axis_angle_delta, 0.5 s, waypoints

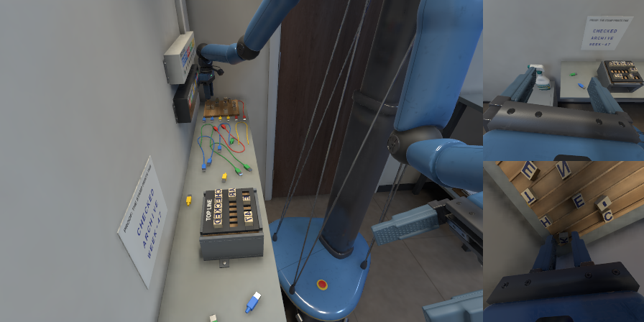R 254 -737 59, 0 0 -100, 67 75 0, 30. L 401 455 293, 84 -33 -42, -43 -89 -16, 94. Base. Camera 620 514 552, -32 -74 -59, -91 42 -3

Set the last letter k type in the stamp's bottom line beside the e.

right position: 0.0 -0.1 -2.2; gripper: 1.3
left position: 0.1 0.0 0.0
base: 0.0 0.0 0.0
